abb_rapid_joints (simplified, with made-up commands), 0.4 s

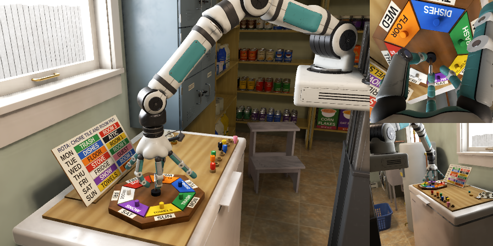R joints -41 63 74 0 43 -51, 543 420 82, 0 0 -100, -3 100 0, 41, tips 0 -28 146, 111 -36 131, 17 23 146, -17 23 147, -110 -36 131. Torso joints 861. Base. Camera 162 1226 568, 31 -89 -32, -94 -33 -1
MoveAbsJ [-41.0,63.0,73.8,-0.1,43.3,-50.5], v10, fine, tool0;
g_MoveTo 41.3;
Set_thumb [0.0,-28.5,146.3];
Set_index [111.5,-36.1,130.5];
Set_middle [16.9,23.0,146.5];
Set_ring [-16.9,23.4,147.1];
Set_little [-110.3,-35.7,131.5];
Set_torso [860.8];
Set_base [0.0,0.0,0.0];

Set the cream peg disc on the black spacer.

MoveAbsJ [-38.7,54.0,79.1,-0.1,47.1,-52.9], v200, fine, tool0;
g_MoveTo 41.7;
Set_thumb [0.0,-28.6,146.2];
Set_index [112.5,-36.9,129.6];
Set_middle [17.1,23.0,146.4];
Set_ring [-16.3,22.9,147.0];
Set_little [-112.3,-36.1,129.4];
